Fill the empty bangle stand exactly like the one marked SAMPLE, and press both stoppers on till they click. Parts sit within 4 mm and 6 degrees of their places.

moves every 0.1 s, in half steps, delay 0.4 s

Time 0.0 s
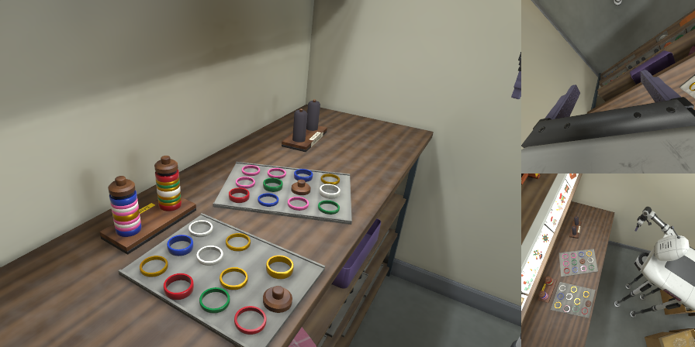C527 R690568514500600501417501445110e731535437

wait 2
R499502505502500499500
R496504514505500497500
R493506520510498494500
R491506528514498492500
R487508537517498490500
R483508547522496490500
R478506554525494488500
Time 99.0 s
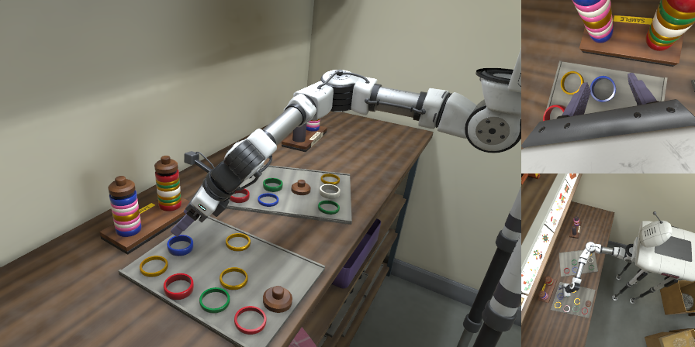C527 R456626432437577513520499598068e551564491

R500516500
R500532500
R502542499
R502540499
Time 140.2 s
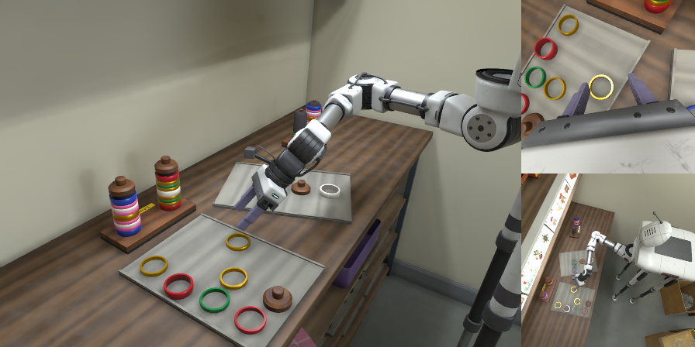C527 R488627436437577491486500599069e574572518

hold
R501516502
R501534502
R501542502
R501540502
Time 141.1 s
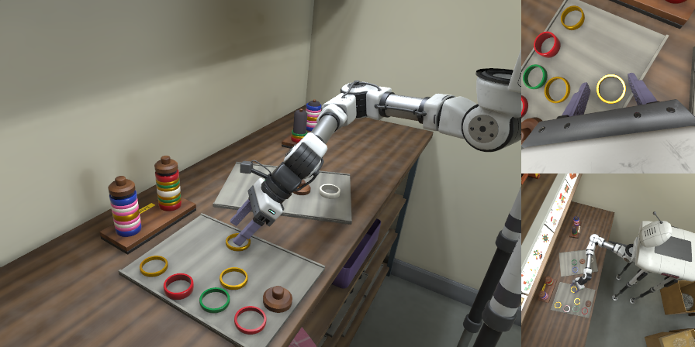C527 R488633433437577491485500599069e572577516

hold
R502500499500500500485
hold
hold
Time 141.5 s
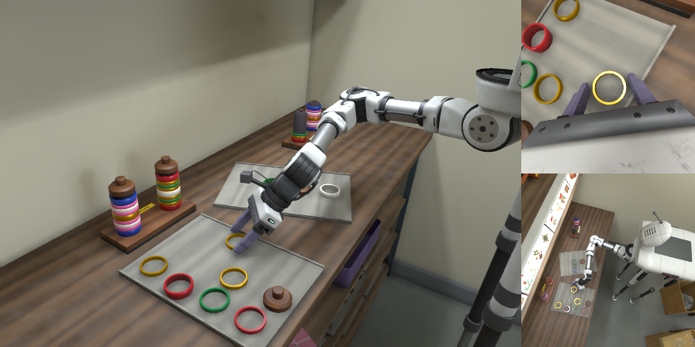C527 R487638433437577491485500599069e572580515

hold
hold
hold
R500494500500500500495
R500472500
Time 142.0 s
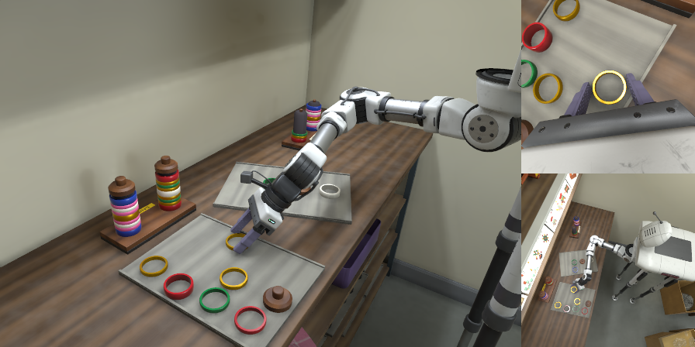C527 R488638433436577491485500599058e572580515

R501446502e500464506
R503420514e507442512
R509408529
R519418555500502500500
R525436582500506500500
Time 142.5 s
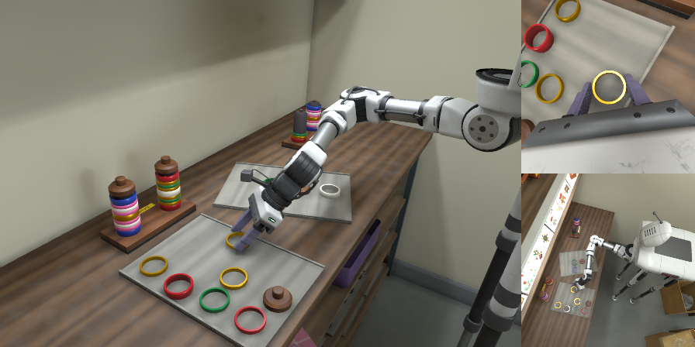C527 R488634433436577491485500599058e572576516

R531452597500506500500
R534460600500506500500
R532462601500506500500
R532462601500506500500e595470535
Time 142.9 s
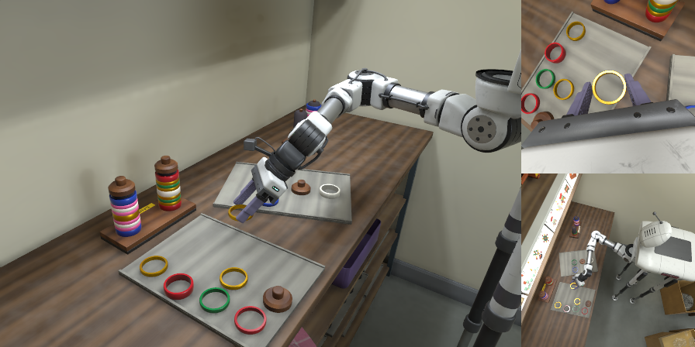C527 R490618440436577491486500599058e577567521

R534462600500506500500e594474528
R532460601500506500500e595482524
R532462601499506498500e593486518
R533464603500506500500e590486511
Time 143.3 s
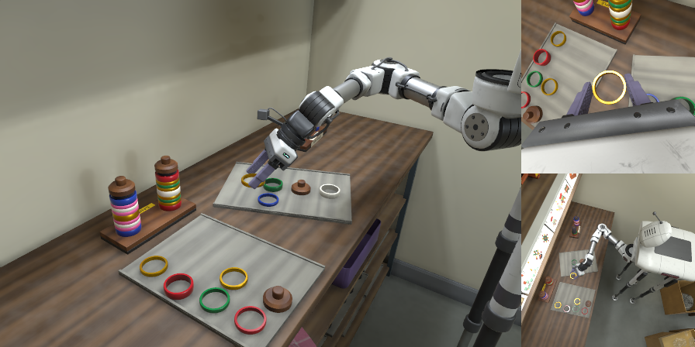C527 R497609461436576494491500600058e597562531

R533466603500506500500
R535468602500506500500
R534474605500506500500
R534482607500506500500
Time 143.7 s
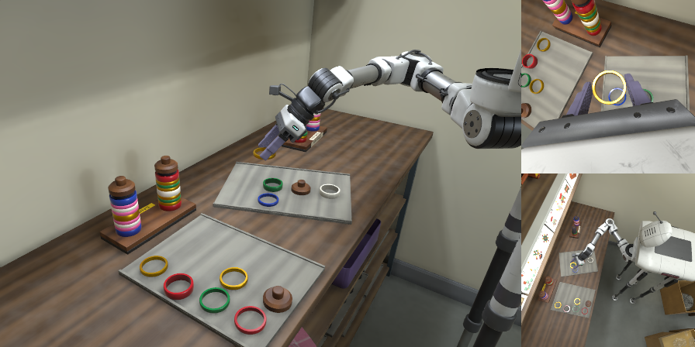C527 R505600486436577497495500600058e622557537

R534490607500506500500
R536498606500506500500
R537504608500506500500
R537508608502508499500
